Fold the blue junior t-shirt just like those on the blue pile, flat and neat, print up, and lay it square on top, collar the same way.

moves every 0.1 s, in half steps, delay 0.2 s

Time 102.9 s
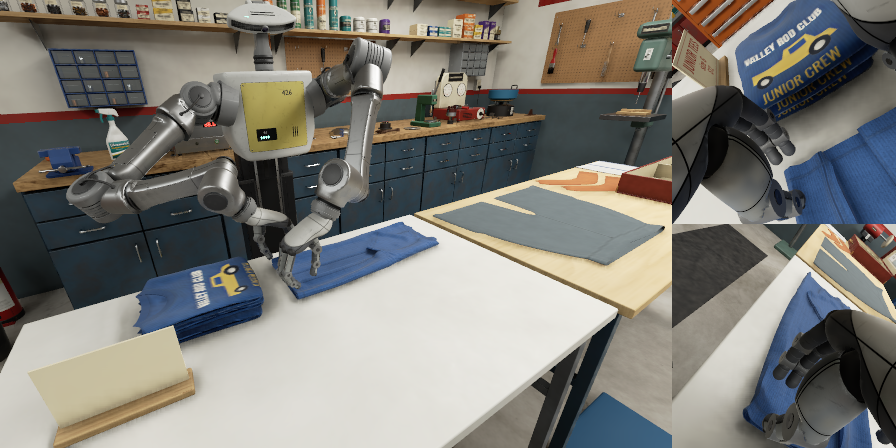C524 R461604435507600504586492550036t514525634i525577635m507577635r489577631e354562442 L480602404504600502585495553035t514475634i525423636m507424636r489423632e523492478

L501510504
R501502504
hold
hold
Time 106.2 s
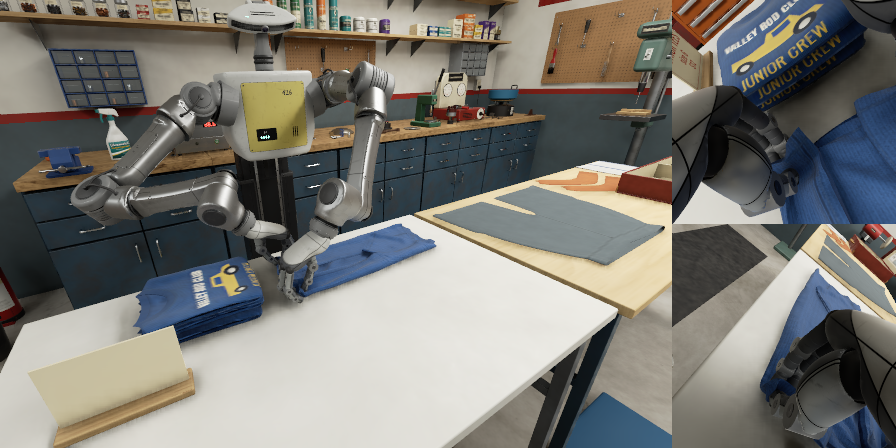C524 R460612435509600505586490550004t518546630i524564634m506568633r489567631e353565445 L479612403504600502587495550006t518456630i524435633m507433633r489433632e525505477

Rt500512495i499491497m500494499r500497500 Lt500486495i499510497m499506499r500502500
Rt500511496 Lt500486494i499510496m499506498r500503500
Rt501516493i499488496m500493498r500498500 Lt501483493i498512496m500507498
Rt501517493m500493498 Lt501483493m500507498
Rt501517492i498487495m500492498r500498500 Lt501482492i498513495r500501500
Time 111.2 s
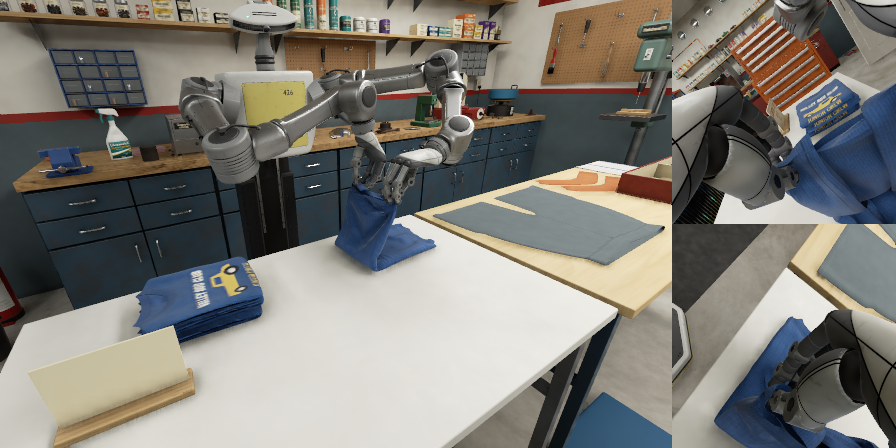C524 R518569470463590479578543546000t518546632i524561635m506561635r489556631e443535429 L537569437462590478578544545000t518453632i524436635m506438636r489443632e588496535

R549530531495500507500t502523489e542478522 L549530531497500508500t502479490
R545532528t502523489e535484521 L545534530499500506500t502479490
R542534526t502523489 L540536526t502478490i496518493m500510495r500501500
R538538525t502523489 L538538525t502478490
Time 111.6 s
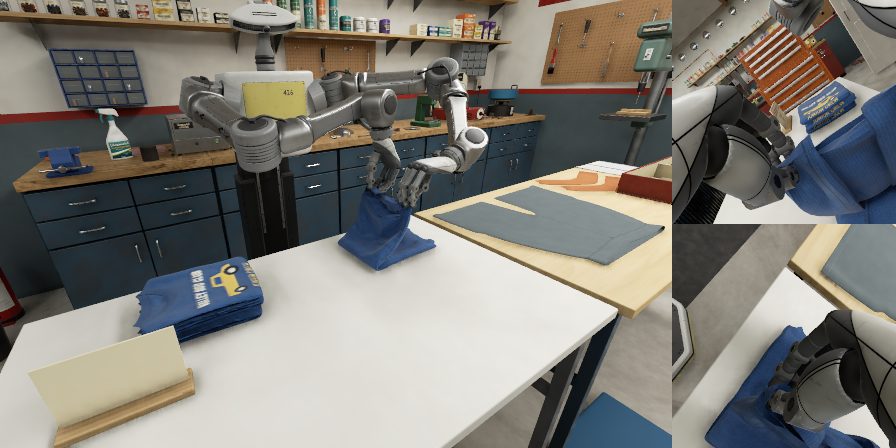C524 R529575476457587475575550544000t518546632i524561635m506561635r489556631e456532437 L548575443457587475575550544000t518453632i526438635m506439636r489444632e591502541

R534542523t502523489 L536542523t502478490
R532544522t502523489 L532542522t502478490
R529546520t502523489 L529546520t502478490
R525548517t502523489 L525548517t502478490
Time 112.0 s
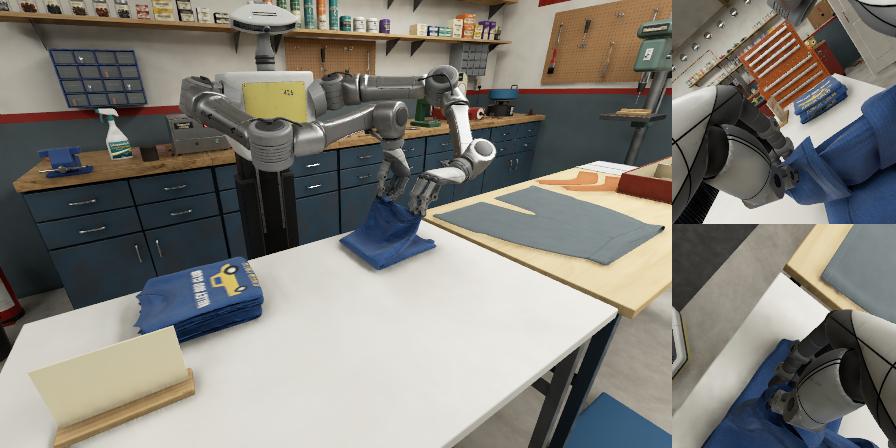C524 R536582480457587475575550544000t518546632i524561635m506561635r489556631e463533443 L555582447457587475575550544000t518453632i525438636m507439635r489445632e592507544

R520548515t502523489 L520548513t502478490m499510496
R516546512t502523489 L516546512t502478490
R511544508t502523489 L512542510t502478489i497519492r500501500
R507540509t502523489 L507538509t502478489
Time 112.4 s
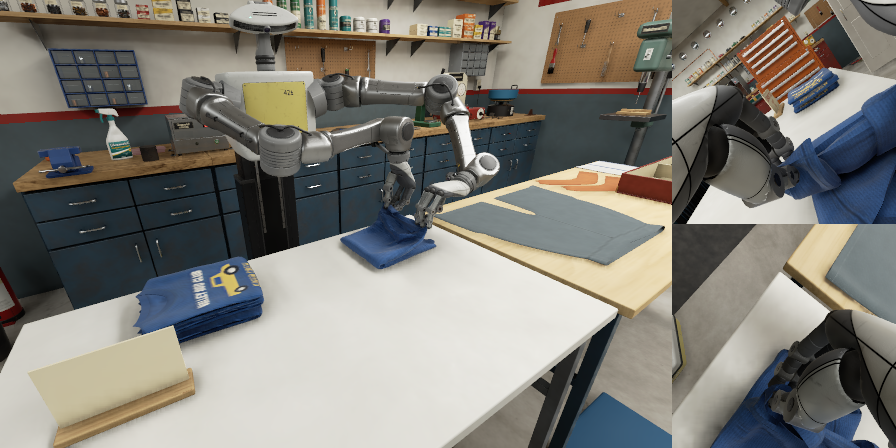C524 R542592483457587475575550544000t518546632i524561635m506561635r489556631e467538449 L561592450456587475575550544000t518453632i525438636m506439636r489445632e592514544

R505532507t502523489 L505534505t502478489
R503524504t502523489 L503524504t502478489
R500518502t502523489 L501516504t502478489
R501510504t502523489 L501510504t502478489
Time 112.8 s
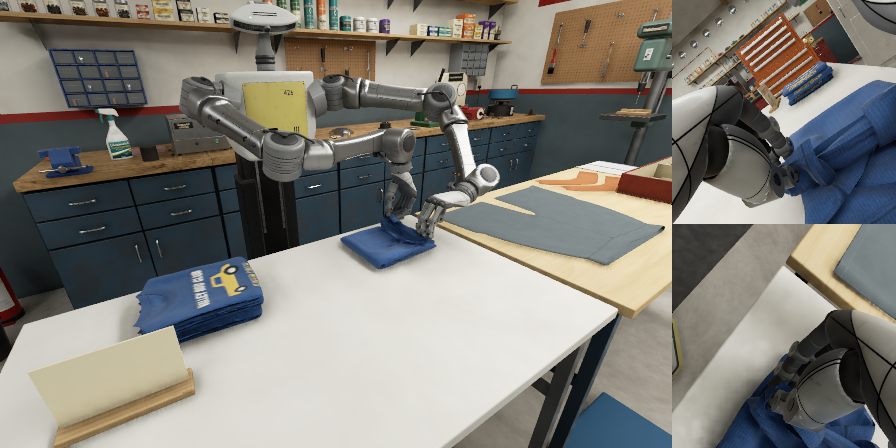C524 R544600484457587475575550544000t518546632i524561635m506561635r489556631e468542452 L563601451457587475575550544000t518453632i525438636m506440636r489446632e591520543

Rt502523489 Lt502478489
Rt502523489 Lt502478489
Rt502523489 Lt502478489
R498500502t502523489 Lt502478489
Rt502523489 Lt502478489
